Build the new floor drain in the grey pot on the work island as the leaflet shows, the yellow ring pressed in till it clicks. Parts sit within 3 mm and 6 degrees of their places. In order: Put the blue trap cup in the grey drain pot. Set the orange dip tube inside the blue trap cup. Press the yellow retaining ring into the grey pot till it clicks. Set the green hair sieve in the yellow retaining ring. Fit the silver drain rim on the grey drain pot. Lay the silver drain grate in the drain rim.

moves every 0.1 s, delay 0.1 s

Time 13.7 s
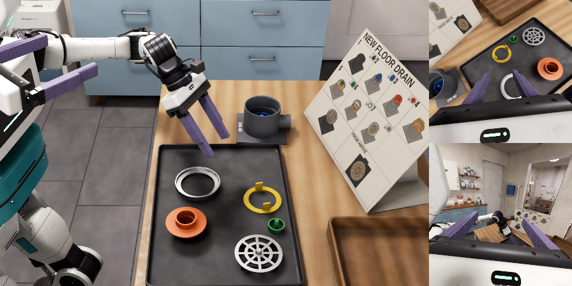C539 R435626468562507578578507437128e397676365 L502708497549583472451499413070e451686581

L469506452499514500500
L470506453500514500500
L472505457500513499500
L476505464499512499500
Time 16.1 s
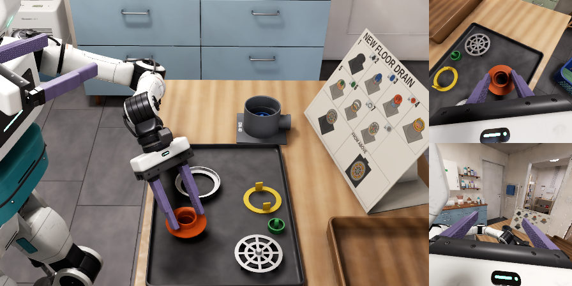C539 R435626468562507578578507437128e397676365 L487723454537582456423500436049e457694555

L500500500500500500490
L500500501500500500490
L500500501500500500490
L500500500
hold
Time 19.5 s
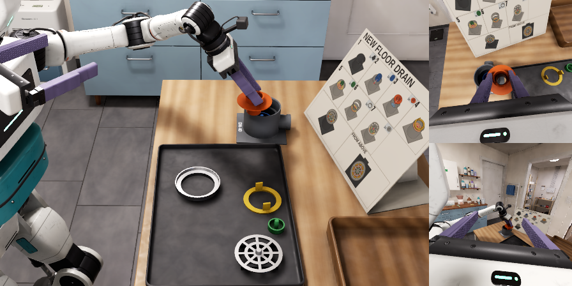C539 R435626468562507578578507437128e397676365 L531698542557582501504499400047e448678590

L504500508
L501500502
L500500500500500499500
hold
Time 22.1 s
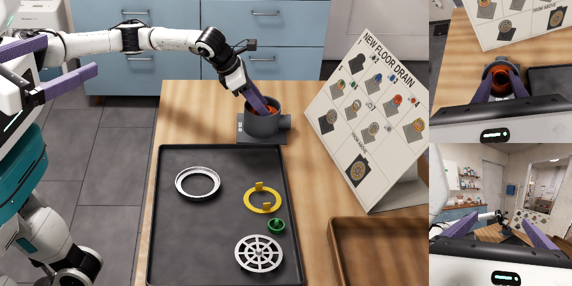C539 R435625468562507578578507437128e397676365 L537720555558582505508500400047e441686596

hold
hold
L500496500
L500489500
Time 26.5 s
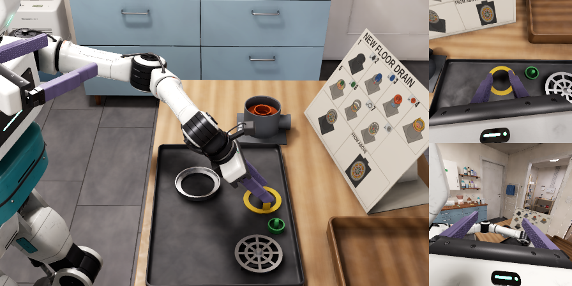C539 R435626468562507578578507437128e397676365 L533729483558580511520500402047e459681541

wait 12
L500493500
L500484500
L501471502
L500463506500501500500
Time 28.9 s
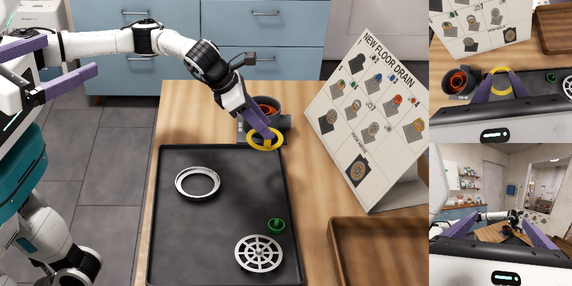C539 R435625468562507578578507437128e397676365 L535704514560580504508499400047e457672570

L504500550500505501500
L503499549500505500500
L503499545500504500500
L502499538500504500500
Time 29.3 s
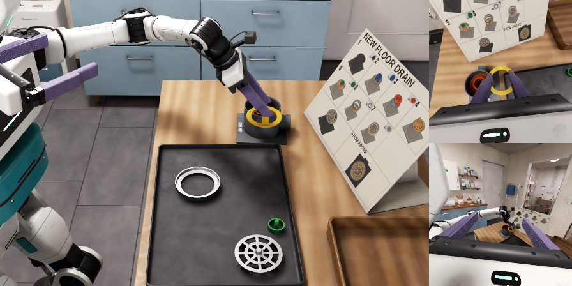C539 R435625468562507578578507437128e397676365 L536703539560580499499500400047e447673591

L502500528
L501500518500501500500
L501501509
hold
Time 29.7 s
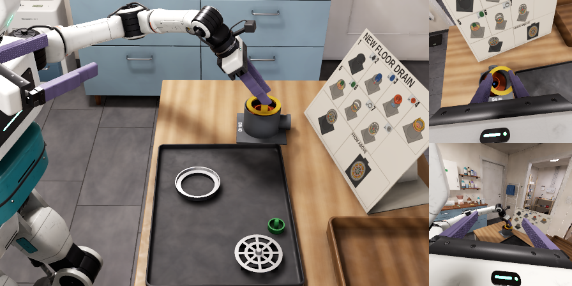C539 R435626468562507578578507437128e397676365 L537704548560580497496499400047e443674597

L500500500
hold
hold
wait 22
L500503507
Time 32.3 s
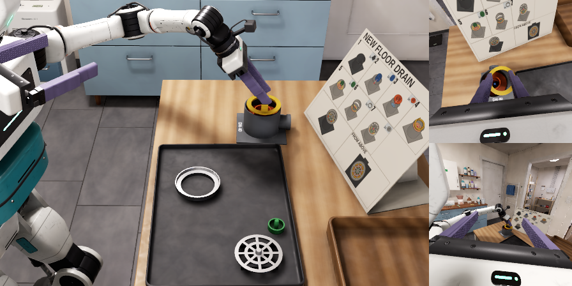C539 R435626468562507578578507437128e397676365 L537704548560580498497500400047e443674597

L500506514
L500509517
L501512515500501500500
L501513510
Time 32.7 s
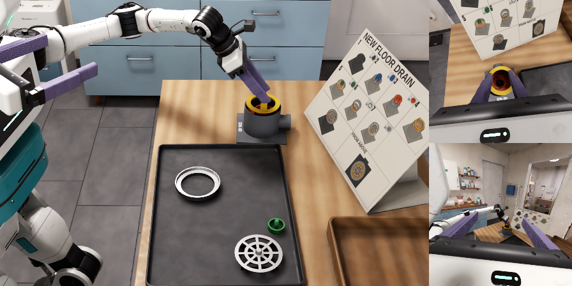C539 R435625468562507578578507437128e397676365 L537707553560580498496500400047e441675599

L500512504
L499513501
L500513500
L500513500
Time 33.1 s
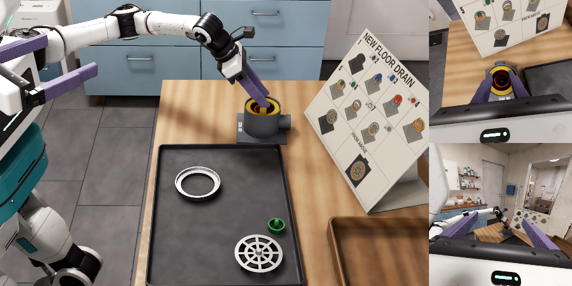C539 R435626468562507578578507437128e397676365 L537713555560580497496500400047e439677601

L500512500
L500511500
L500510500
L499514500
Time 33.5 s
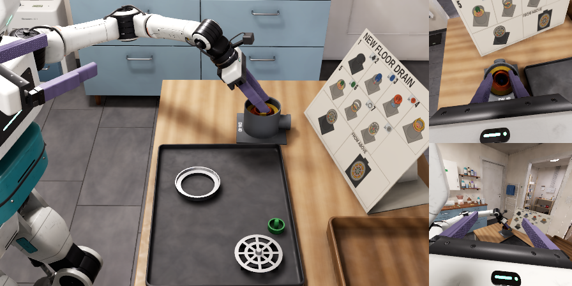C539 R434625468562507578578507437128e397676365 L537716555561580497496500400047e438678602

L499518500
hold
hold
L500512500
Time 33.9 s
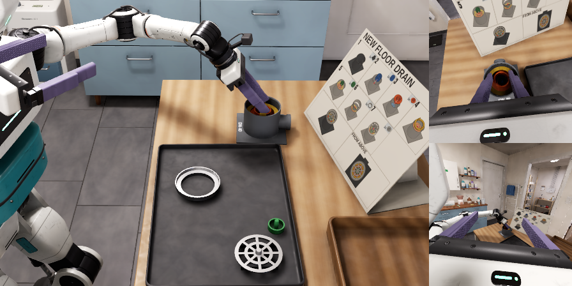C539 R434625468562507578578507437128e397676365 L537716555562579497496500400047e438678602

L500507500
L499502500
L499498500
L500497500
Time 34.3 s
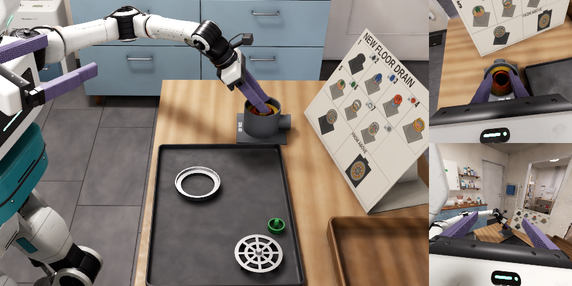C539 R435626468562507578577507437128e397676365 L537716555561579497496500400047e438678602

hold
hold
hold
hold
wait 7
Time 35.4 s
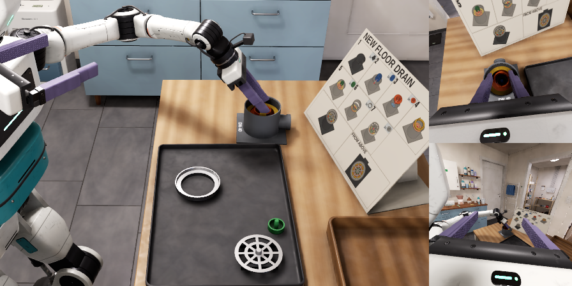C539 R435626468562507578578507437128e397676365 L537716555560580497496500400047e438678602

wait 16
L499497500500500500490
hold
hold
hold
hold
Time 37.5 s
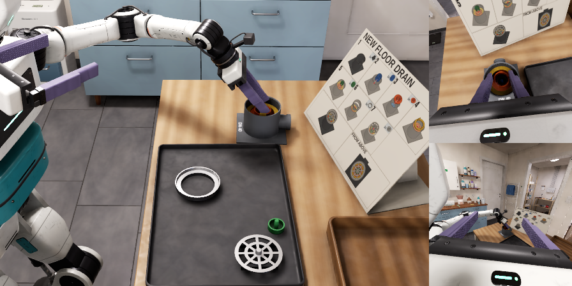C539 R435626468562507578578507437128e397676365 L537716555560580497496500400046e438678602

L499502500
L500501500
L500493499
L500485498
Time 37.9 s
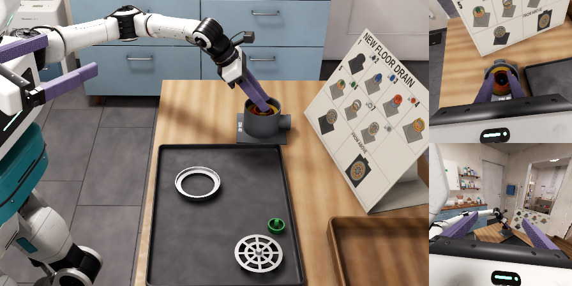C539 R435626468562507578578507437128e397676365 L537715555560580497496500400037e439677601

L499478489500502500497
L498476477500505500500
L497484462500507500500
L496495451500509500500e515495482
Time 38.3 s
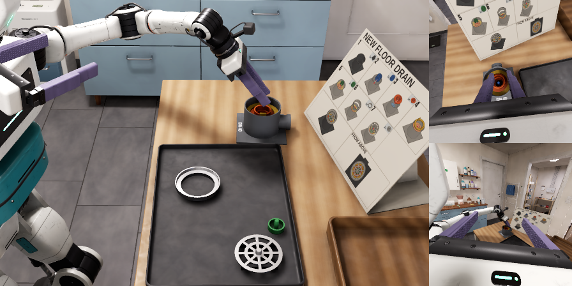C539 R435626468562507578578507437128e397676365 L537706550560580495492500400037e441675599

L496500446500511499500e515499480
L495501445500512499500e515502478
L495503445500511500500e514502477
L496504446499511500500
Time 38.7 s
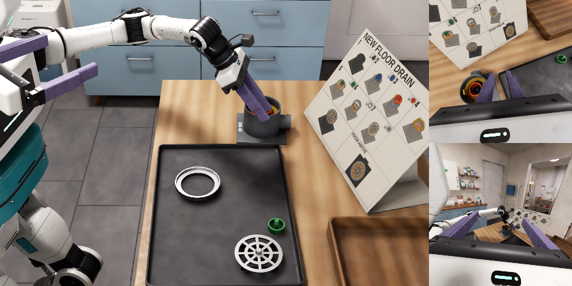C539 R435626468562507578578507437128e397676365 L535705527559580486477500403034e448675590

L495507447499511499500
L495510447500511499500
L495511447500511499500
L495512447499510500500
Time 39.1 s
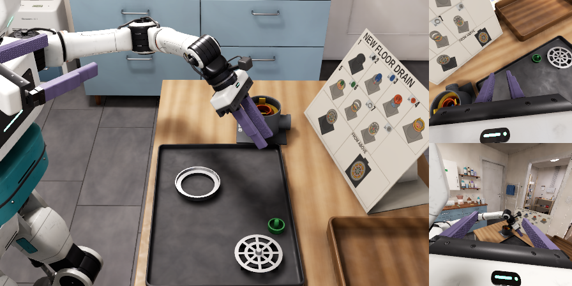C539 R435625468562507578578507437128e398676365 L533708503556579476461500408034e454676578

L495513448499510500500
L495512449500510499500
L495511454500510499500
L496510460499508499500
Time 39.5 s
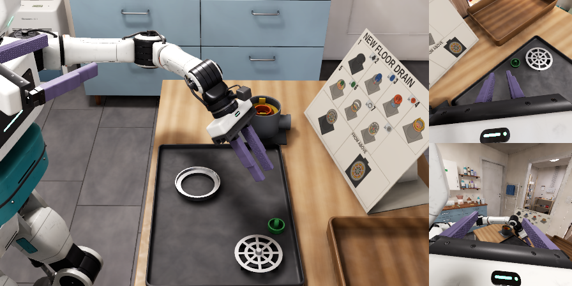C539 R435626468562507578577507437128e397676365 L531714479552579468447500415034e459679564

L498508472499506499500
L498505482500504500500
L499501491
hold
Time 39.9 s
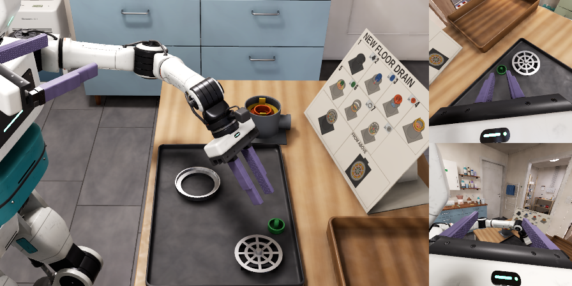C539 R435626468562507578577507437128e397676365 L530717465548579462438500421034e460680554

hold
hold
hold
L504504497
L510508493
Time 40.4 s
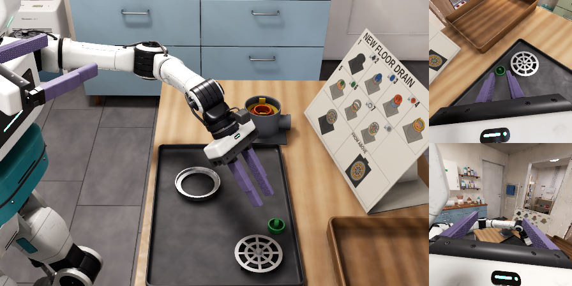C539 R435626468562507578578507437128e397676365 L530717465549579462438500421034e460680554

L515513489
L518515487499500499500
L515515489
L511513492
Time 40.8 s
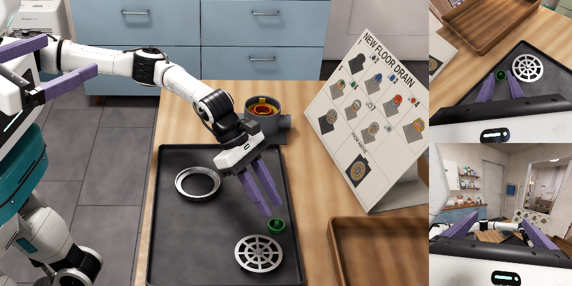C539 R435626468562507578577507437128e397676365 L536722461548579462438500421034e460681547

L506512496
L502511498
L501507500
L501502500500500500466
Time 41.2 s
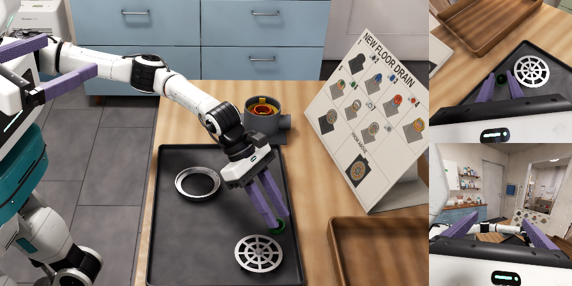C539 R435626468562507578578507437128e397676365 L539728458549578462438500421034e459683543

hold
L500500500
hold
hold
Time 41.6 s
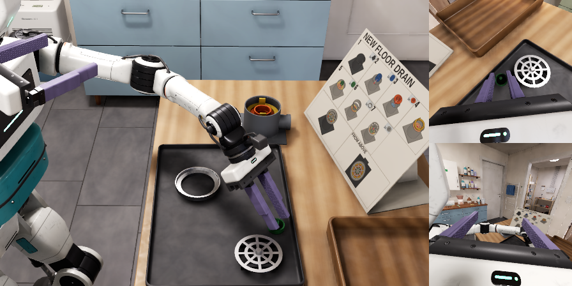C539 R435626468562507578578507437128e397676365 L539729458549578462438500421028e459683543

hold
hold
hold
hold
L500493500
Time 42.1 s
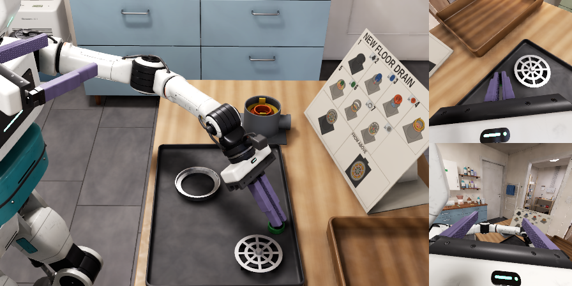C539 R435626468562507578578507437128e397676365 L539729458549578462438500421008e459683543

L500484501
L500472502
L500465506500498500500
L500460516500496500500
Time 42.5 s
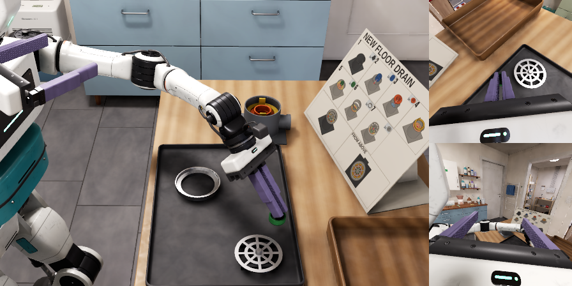C539 R435626468562507578578507437128e397676365 L539720459549578462439500421008e460680543

L499462527500494500500
L500472540500491500500
L500483548500489501500
L500492552500488501500
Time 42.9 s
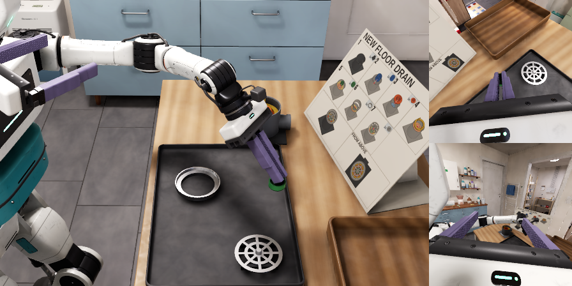C539 R435626468562507578578507437128e397676365 L539705473554578468448500414008e460673552

L500498553501488500500
L500501554501487500500
L500500554500487501500
L499500554500488501500
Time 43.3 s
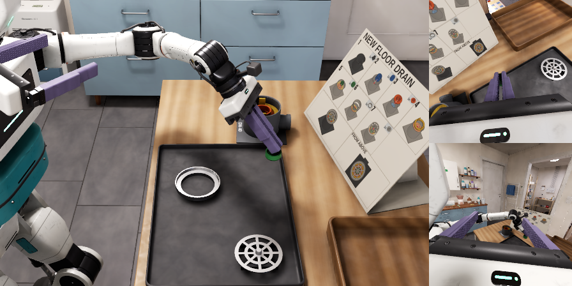C539 R435626468562507578578507437128e397676365 L539704500559578480468500405008e457674572

L499500554500488501500
L500500553500487500500
L500500553501487500500
L499500553501488501500
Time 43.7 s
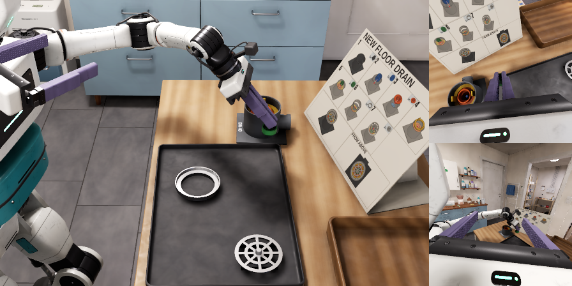C539 R435626468562507578578507437128e397676365 L538704521562578490485500401008e452674582

L499500553500488501500
L499500547500489500500
L499499540500490500500
L499499529501493500500
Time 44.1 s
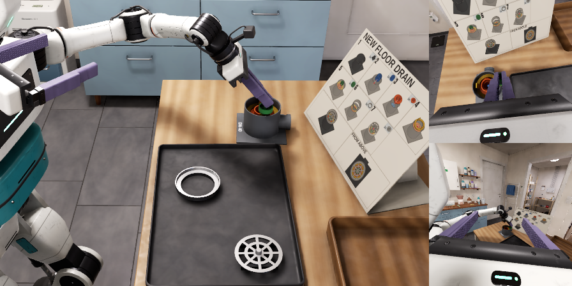C539 R435626468562507578578507437128e397676365 L538704543562578501502499400008e446674593

L499500518501496500500e495496507
L500501509500498500500
hold
hold
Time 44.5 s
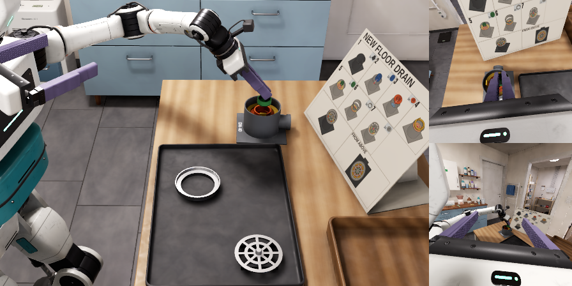C539 R435625468562507578578507437128e397676365 L537704551562578505508500400008e443673597

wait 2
L500504506
L500509512
L499516512
L499520509
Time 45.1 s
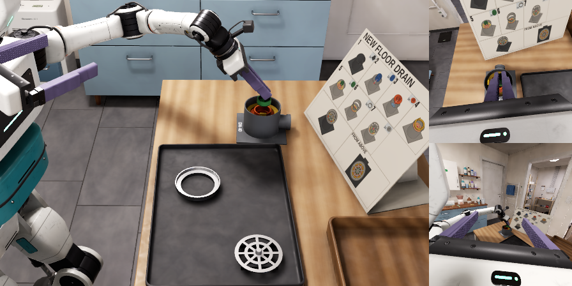C539 R435626468562507578578507437128e397676365 L537706553562578505508500400008e442674598

L500519505
L500515501
L500512500
L500510500
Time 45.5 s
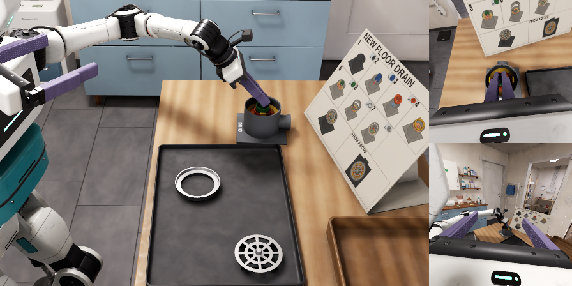C539 R435626468562507578578507437128e397676365 L537714556562578504507500400008e440677601

L500506500
hold
hold
L500500500500500500514
hold
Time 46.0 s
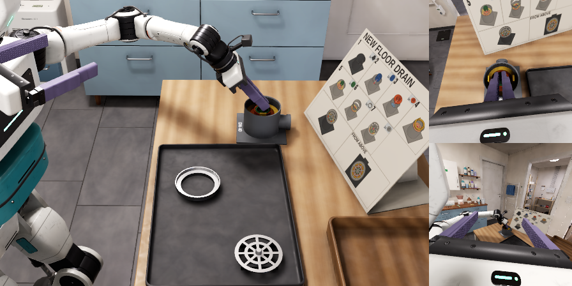C539 R435626468562507578578507437128e397676365 L537716556562578504507500400008e439678601

hold
hold
L500496500
L500488500
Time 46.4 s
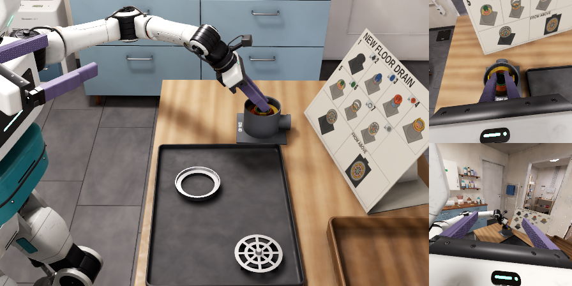C539 R435626468562507578578507437128e397676365 L537716556562578505507500400022e439678601

L497479496500501500540
L490473489500503501540
L480477478500507501540
L470489468501511501540
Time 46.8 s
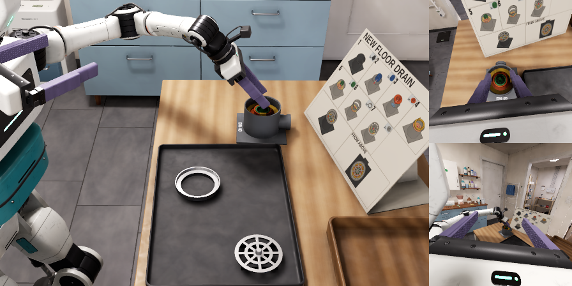C539 R435626468562507578578507437128e397676365 L535708553562579503505500400063e440675600

L465498462501513501540
L463502460500514502525
L462504459500514502500e500498500
L462507459500514502500
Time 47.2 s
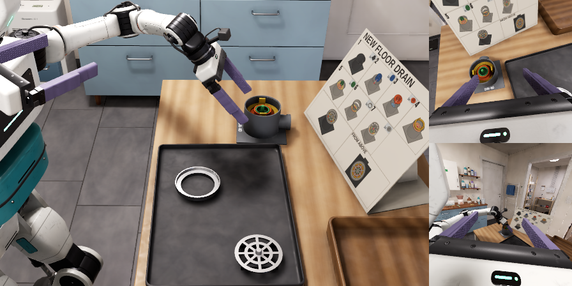C539 R435626468562507578578507437128e397676365 L520705537560579492486501401128e439675601

L462510460500514502500
L462513460500514503500
L463516461500514502500
L464519462500514502500
